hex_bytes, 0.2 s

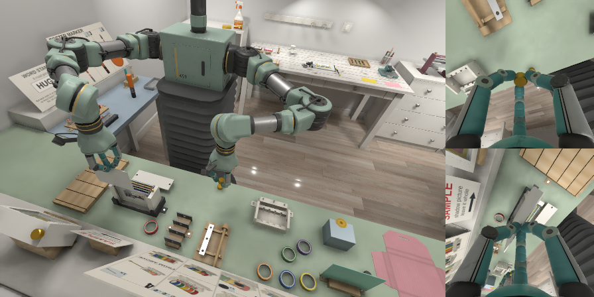R -323 507 434, -1 100 -1, 29 1 96, 0, tips 0 -7 146, 6 5 145, -4 5 146. L 36 598 472, 0 100 0, -98 0 18, 20, tips 0 19 146, 15 -8 147, -15 -9 145. Base. Camera 742, 4 68 73, 100 -6 0

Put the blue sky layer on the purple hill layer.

73B84D8A4800800800CB28008008008008008008008008008007FB801800800800F6B800800800800800800800800800800800800
